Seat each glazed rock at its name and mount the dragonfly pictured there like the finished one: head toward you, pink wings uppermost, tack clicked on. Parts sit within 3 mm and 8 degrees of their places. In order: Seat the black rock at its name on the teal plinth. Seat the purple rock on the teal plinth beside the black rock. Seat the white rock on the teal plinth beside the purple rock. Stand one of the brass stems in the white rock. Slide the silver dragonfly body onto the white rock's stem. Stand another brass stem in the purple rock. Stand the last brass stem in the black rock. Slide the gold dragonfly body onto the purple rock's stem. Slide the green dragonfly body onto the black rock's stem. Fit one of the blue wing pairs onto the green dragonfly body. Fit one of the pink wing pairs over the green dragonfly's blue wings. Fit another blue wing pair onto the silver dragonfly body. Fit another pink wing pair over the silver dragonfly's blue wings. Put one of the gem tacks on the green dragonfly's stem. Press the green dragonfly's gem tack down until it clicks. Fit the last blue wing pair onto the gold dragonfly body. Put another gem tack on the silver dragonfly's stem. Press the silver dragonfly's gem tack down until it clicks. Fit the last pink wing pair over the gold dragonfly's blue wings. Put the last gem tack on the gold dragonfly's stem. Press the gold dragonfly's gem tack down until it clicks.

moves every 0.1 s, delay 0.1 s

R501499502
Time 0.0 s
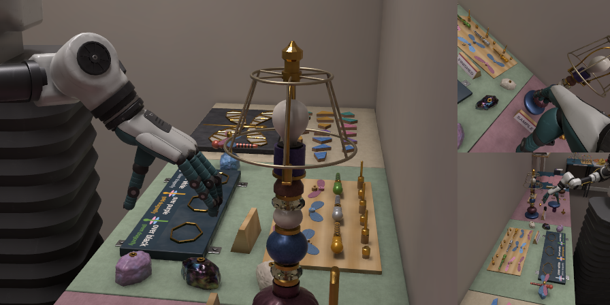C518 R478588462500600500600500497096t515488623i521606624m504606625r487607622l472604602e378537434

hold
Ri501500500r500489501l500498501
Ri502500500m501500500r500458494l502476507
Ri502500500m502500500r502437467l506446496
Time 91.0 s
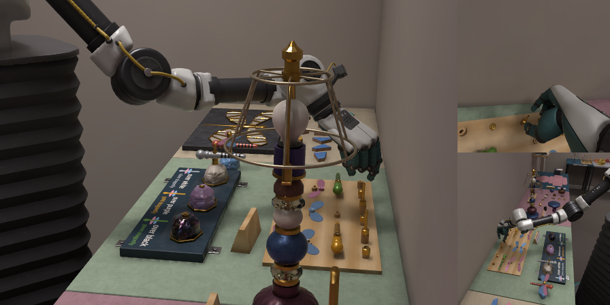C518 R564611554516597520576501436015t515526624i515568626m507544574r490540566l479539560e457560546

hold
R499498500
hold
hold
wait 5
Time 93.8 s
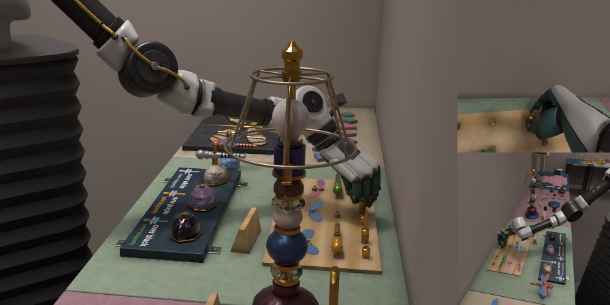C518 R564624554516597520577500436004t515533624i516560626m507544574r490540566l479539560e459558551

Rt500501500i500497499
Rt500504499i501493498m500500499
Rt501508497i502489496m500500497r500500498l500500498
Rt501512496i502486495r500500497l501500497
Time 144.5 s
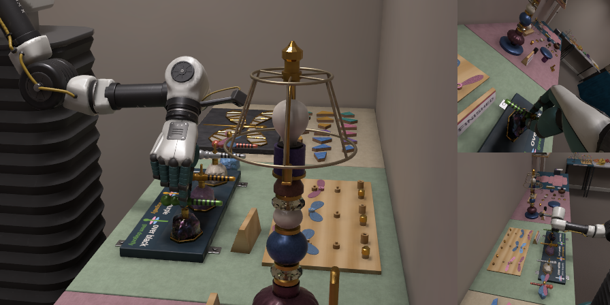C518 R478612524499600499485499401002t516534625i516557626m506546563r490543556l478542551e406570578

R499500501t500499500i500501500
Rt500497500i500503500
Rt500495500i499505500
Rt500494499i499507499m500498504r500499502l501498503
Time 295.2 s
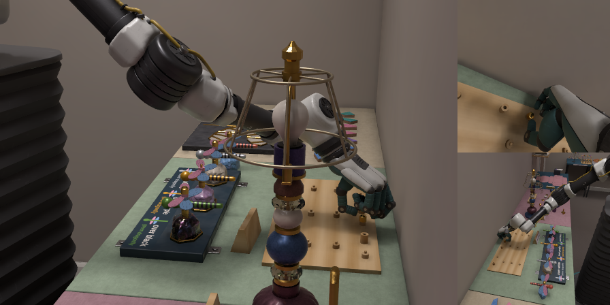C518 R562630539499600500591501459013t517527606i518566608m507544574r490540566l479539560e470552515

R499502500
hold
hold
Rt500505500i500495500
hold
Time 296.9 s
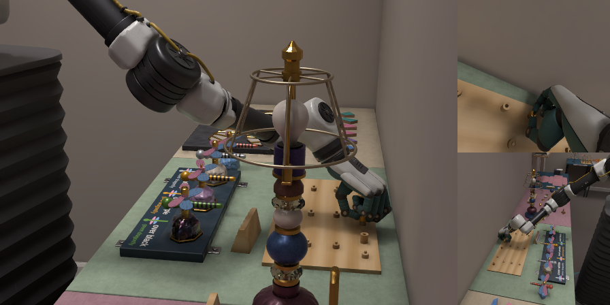C518 R562631539500600500591500459002t518534606i519557608m507544570r490540562l479539556e470553516

R499495500
R498490500m500500497r500501497l500501498
R493485502
R485483504m500500497l500501498
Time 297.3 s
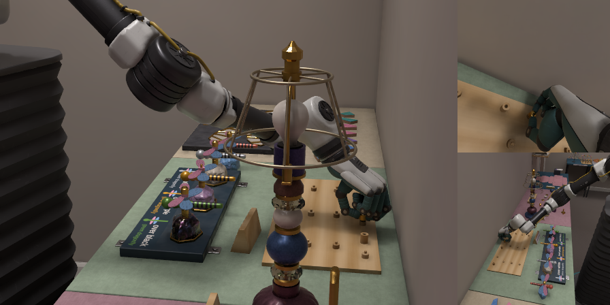C518 R562629539500600500591500459002t518534606i519557608m507544566r491540558l479540553e470551512

R473482507m500501498r499501499
R463482509
R454481512
R450481513m500500499r500501499l500501499
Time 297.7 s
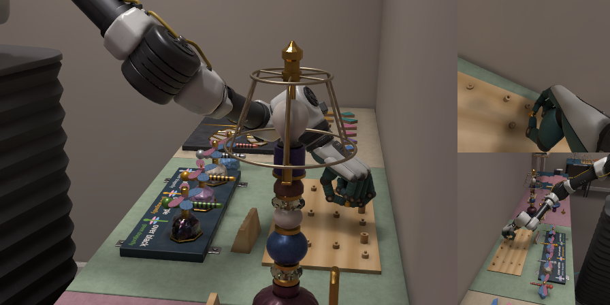C518 R550622542500600500591500459002t518534606i519557608m507545563r490541557l479541552e470543499

R447481514
R447482514
R447482514
R447483514
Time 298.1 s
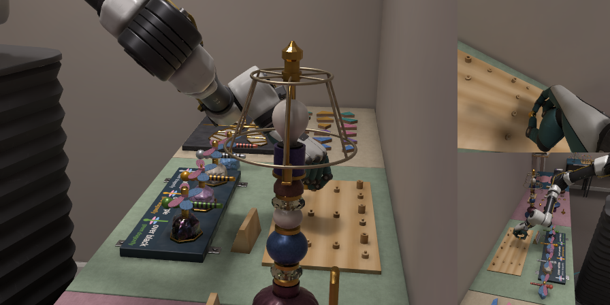C518 R529615547500600500591500459002t518534606i519557608m507545563r490542556l478541551e472532491

R447483514
R447484514
R446485515
R446486515
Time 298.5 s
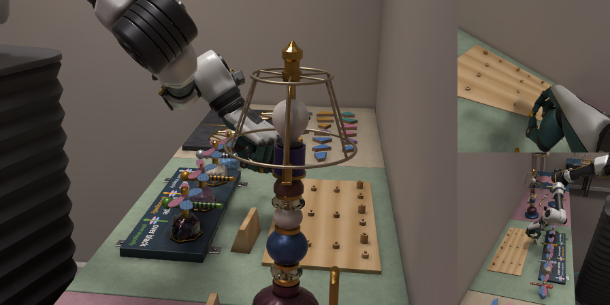C518 R508609552500600500591500459002t518534606i519557608m507545563r490542556l478542551e464539487

R450487514
R456490513
R465495511
R474499509
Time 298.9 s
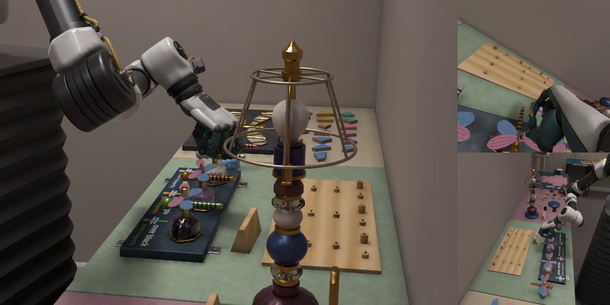C518 R489604557500600500591500459002t518534606i519557608m507545563r490542556l478542551e438561492

R485501506
R493501503
hold
hold
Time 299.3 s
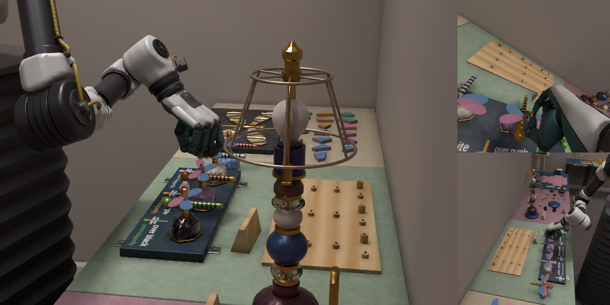C518 R484604559500600500591500459002t518534606i519557608m507545563r490542556l478542551e430566495

hold
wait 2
R500499502
R500500503
hold
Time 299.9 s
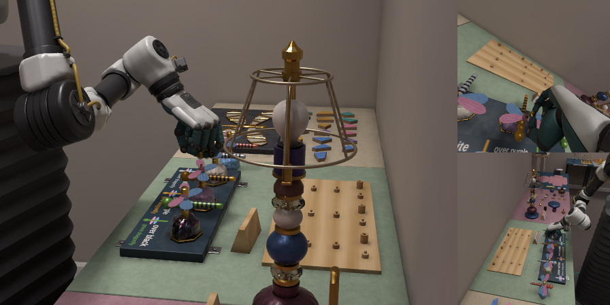C518 R484605559500600500591500459002t518534606i519557608m507545563r490542556l478542551e430566495

hold
hold
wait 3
R499504500
R499508499500500499500
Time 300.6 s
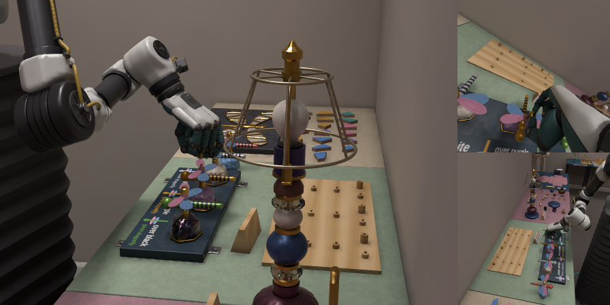C518 R484605559500600500591500459002t518534606i519557608m507545563r490542556l478542551e430566496

R499509500
R499506501
R499505502
R499504501
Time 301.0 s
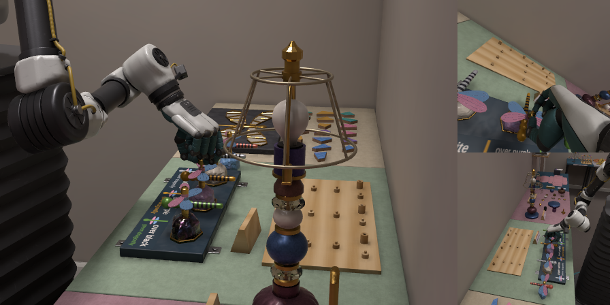C518 R484609559500600500591500459002t518534606i519557608m507545563r490542556l478542551e427567496

hold
hold
hold
Rt500502499i500497498
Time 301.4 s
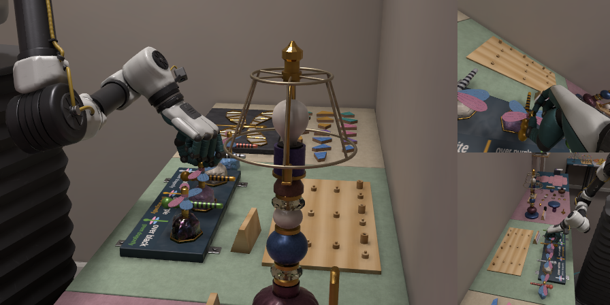C518 R483610559500600500591500459002t518534606i519557608m507545563r490542556l478542551e427567496

Rt500500499i500499500
Rt500498500i500502500
Rt500495501i500504500
Rt500495500i500505499
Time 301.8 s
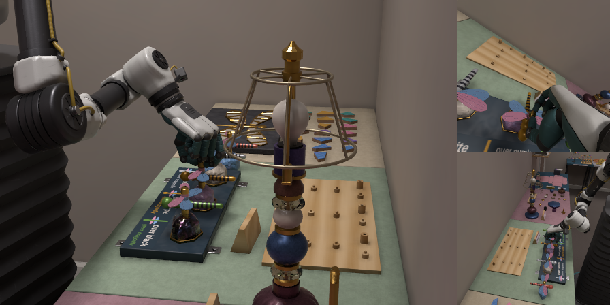C518 R484610559500600500591500459006t518531606i518560608m507545563r490542556l478542551e427567496

Ri500505500m500500501
Rt500500499i499503500m500499505r500498503l500499501
Rt500501500m500499506r500498506l500498505
Rm500500506r500499505l500499504
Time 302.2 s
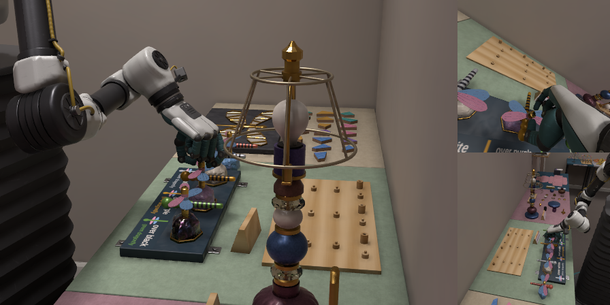C518 R484610559500600500591500459011t518529606i518564608m507544566r490541558l478541551e427567496

Rm500500506r500500503l501499506
Rm500500505r500500502
Rr500500502l501499504
Rm500500502r500500502l500500502
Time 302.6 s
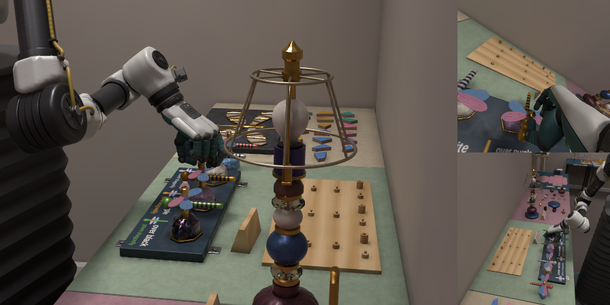C518 R484610559500600500591500459010t518529606i517565608m507544573r490540564l479539559e427567496

Rr500500502
R499495502r500500502
R499490502r500500502
R500490503
R500493504
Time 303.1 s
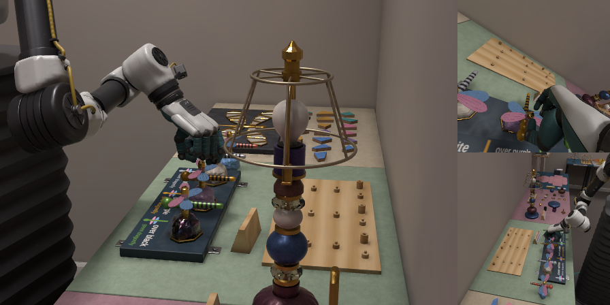C518 R483607559501600500591500459010t518529606i517565608m507543574r490540566l479539559e427566496

R499497504
hold
hold
Rt500505500i501495500
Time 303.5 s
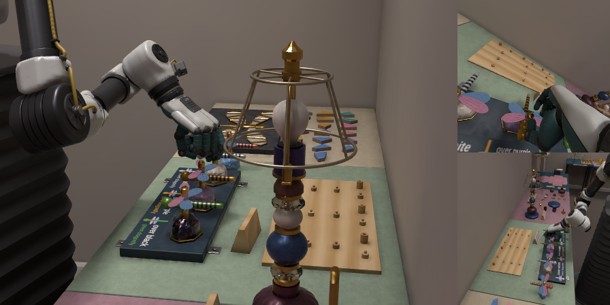C518 R483607559500600500591500459010t518529606i517565608m507543574r490540566l479539559e428567496

hold
Ri501495499
Ri500495500
Rt500501500i500495500
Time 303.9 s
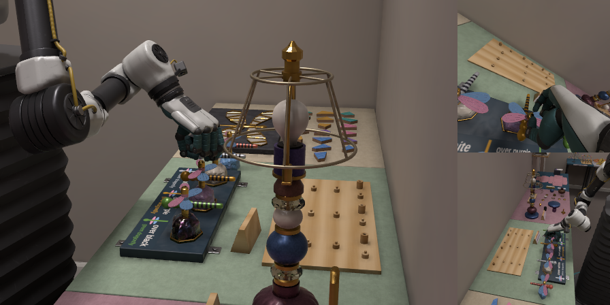C518 R483607559500600500591500459002t518534606i518559608m507543574r490540566l479539559e428567496

Rt500502500i500495500
Rt500503500i501495499
Rt500503500i501495499
Rt500503500i500497500
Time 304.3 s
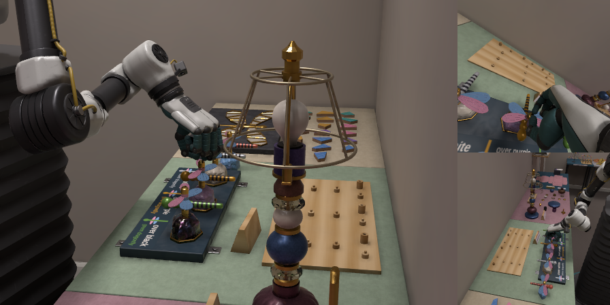C518 R483607559500600500591500459000t518536606i519553608m507543574r490540566l479539559e428567496

Rt500503500
Rt500504500
R500501502t500504500
R500504502t500502498i500497498
R499505501i501497498m500500498r500500498l500500498
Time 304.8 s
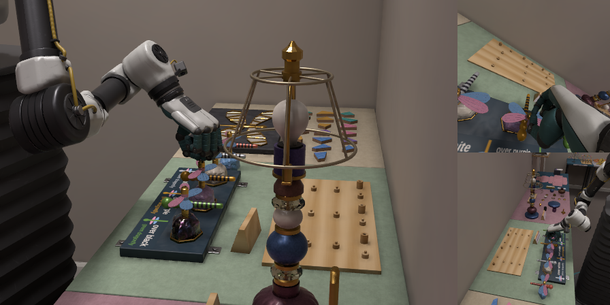C518 R484607560501600500591500459000t517540607i519552608m507543574r490540566l479539559e428567497

R499507501500500501500t502511493i503488493m500500497r500500497
Rt504521486i505481486m500500497l501500497
Rt505526481i506477481m500500497r500500497
Rm500500497r500500497l501501498
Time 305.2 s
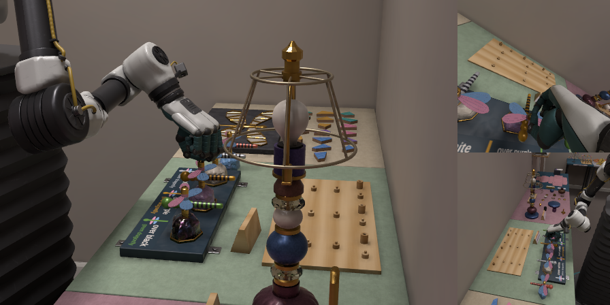C518 R484607560501600501591500459000t517540605i520550606m507544571r490540563l479539557e428567497

Rm500500497r500500497l501501498
Rm500500497r500500497l500500498
R498507500m500500497l500500498
R498509499m500500497r500501497l500500498
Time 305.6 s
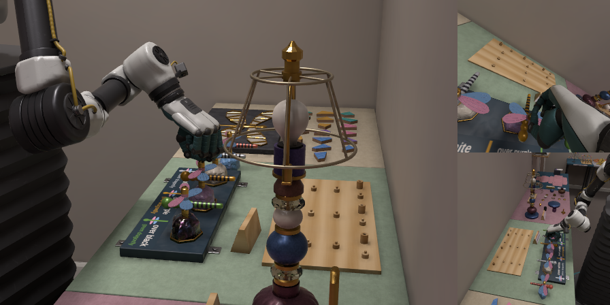C518 R484607560501600501591500459000t517541605i519551606m507544567r490540560l479540554e428567497

R497512498m500500497l500501498
R496514498l500501498
R496515497m500501498r499501499
Rl500501499
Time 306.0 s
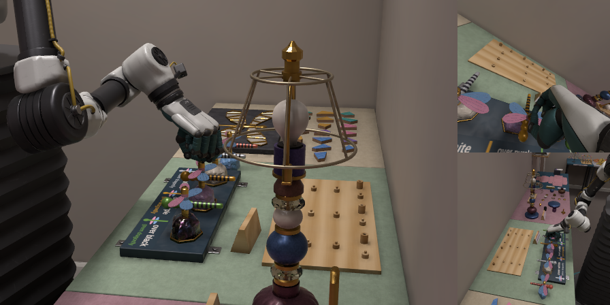C518 R484608560502600501591499459000t517541604i519551606m507544564r490541557l479541552e427567496

Rt505524482i506477482r500501499
Rr500501499
hold
R497513498r500501499
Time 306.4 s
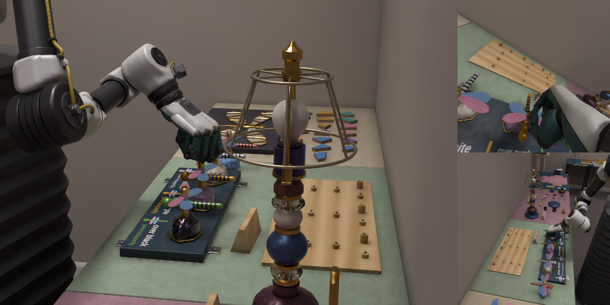C518 R484608560502600502591499459000t517541604i520551605m507545563r490542556l478542551e428566496

R497509499
R498503500
R499497501
R499491501
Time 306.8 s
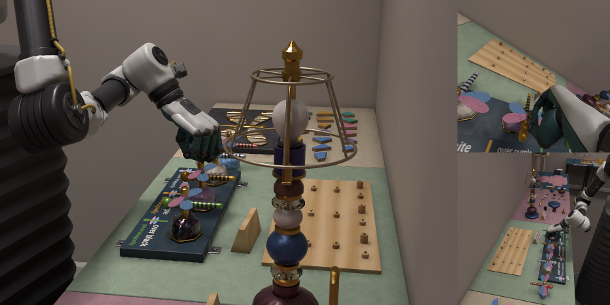C518 R484607559500600501591500459000t517541605i519551607m507545563r490543556l478542551e428567496

R499487502t505525480i506477480
R498486502
R499490502i506478481
Rt504524482i505479482
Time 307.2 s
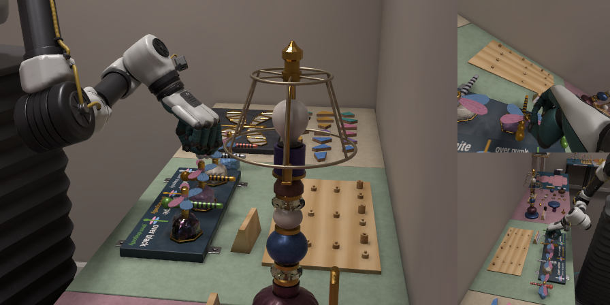C518 R483603559500600500591500459000t517541606i519550607m507545563r490543556l478542551e430566496

Rt504523483i505480483r499500500
Rt504521484i505481484r500500501
Rt504519486i504483486r500501500
Rt503516488i504486489m500501498r500501498l500501498
Rt502513490i503488491m500501497
Rt502510492i503491493r499501498
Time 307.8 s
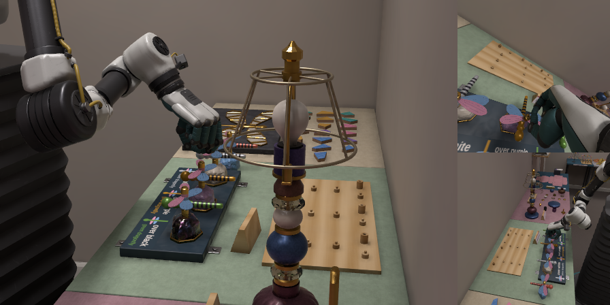C518 R484603559500600500591500459000t517541606i519550607m507545562r490543555l478542550e431566496

Rt502508494i502493495
R498498502t501498504i500503506m499499503r500499502l500499501
R498496502t499476516i496528518m499498508r500499505l501498505
R497495502t493458517i495545518m499499509r500497508l501497507
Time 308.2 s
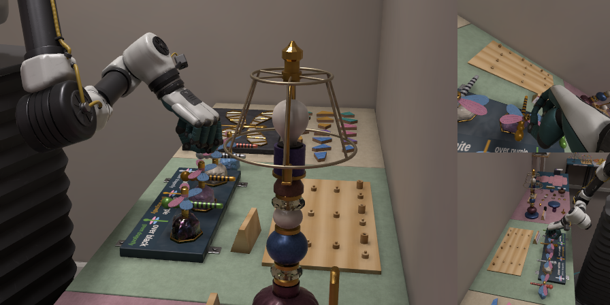C518 R483603560500600500591500459000t517540606i519551608m507545561r490544554l478543549e430566496

R497495502t499462512i497539510r500498506l501498508
R496494502t499477503m500500506r500499503
R495494502m500500505r500500502l501499504
R494493502t500498500r500500502l500500501
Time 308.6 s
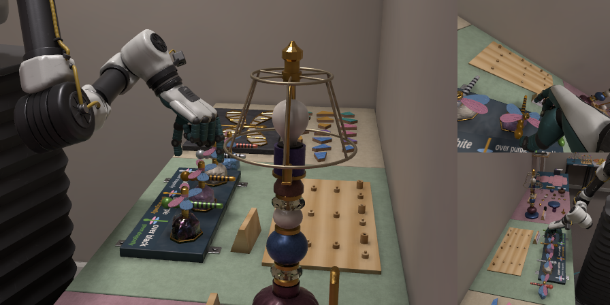C518 R482601560500600500591500459057t515498624i515596626m506544571r490541562l478539558e429567497

R494493502t500501500m500500502r500500502l500500501
R493492502i500499499r500500502
R492492502r500500502
R492492503
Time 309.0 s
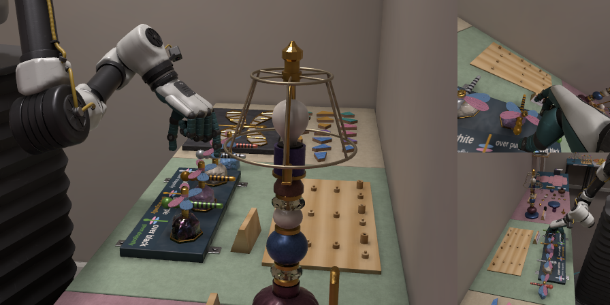C518 R480598560500600500591500459056t515499624i515595625m506544574r490541565l478539560e426568499

R492491503t500501500
R491491503
R491491503i500499500
R492492503
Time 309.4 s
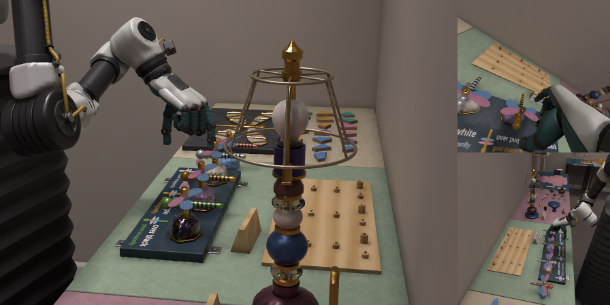C518 R477595561500600500591500459055t515499624i515595625m506544574r490541566l478539560e421571502

R492493502
R493493502
R493493502
R494494503
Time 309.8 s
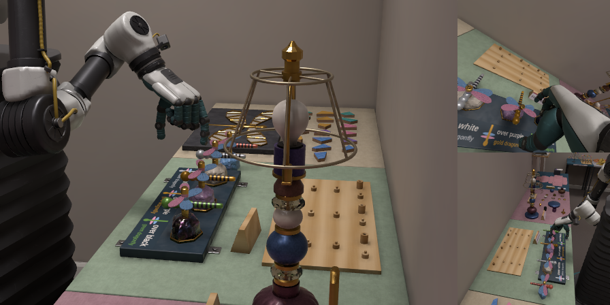C518 R474593561500600500591500459054t515500624i515594625m506544574r490541566l478539560e417572504

R494495503
R495496502
R496497502
R496498502
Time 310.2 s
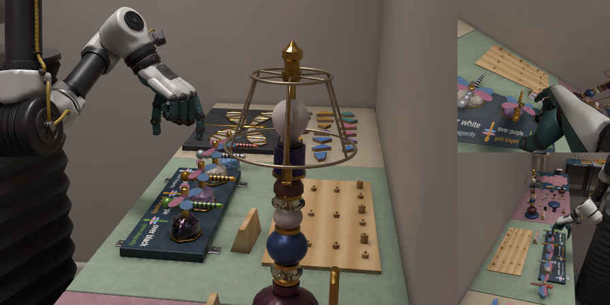C518 R472591561500600500591500459054t515500624i515594625m506544574r490541566l478539560e413573507

hold
hold
hold
hold
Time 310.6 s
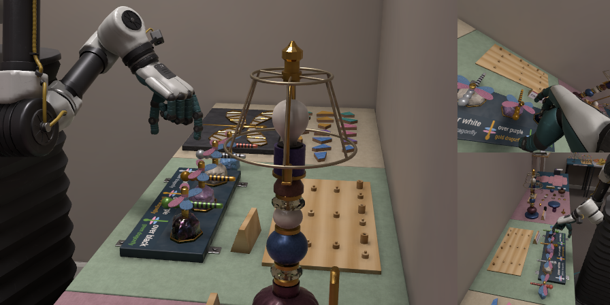C518 R471591562500600500591500459054t515500624i515594625m506544574r490541566l478539560e412574508

hold
hold
hold
hold
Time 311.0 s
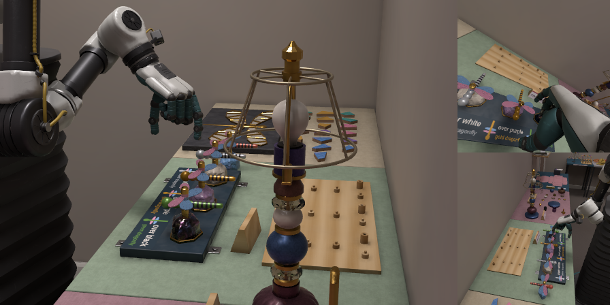C518 R471591562500600500591500459054t515500624i515594625m506544574r490541566l478539560e412574508

hold
hold
hold
hold
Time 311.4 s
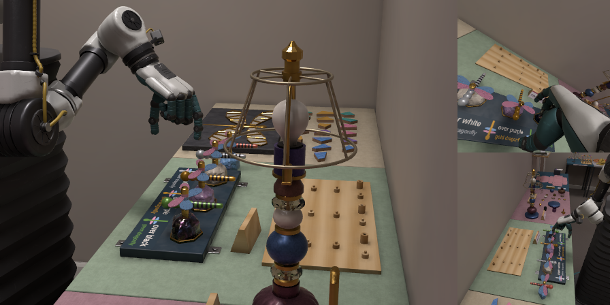C518 R471591562500600500591500459054t515500624i515594625m506544574r490541566l478539560e412574508

done
